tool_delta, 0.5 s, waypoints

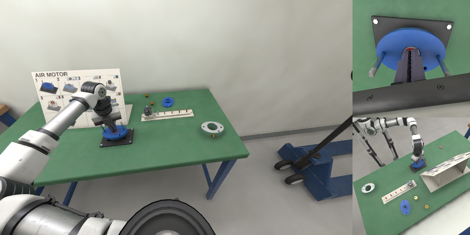R -313 479 423, -1 100 1, 90 0 43, 3. Camera 547, 0 68 73, 100 0 0

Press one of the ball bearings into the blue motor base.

R501500502500500500503
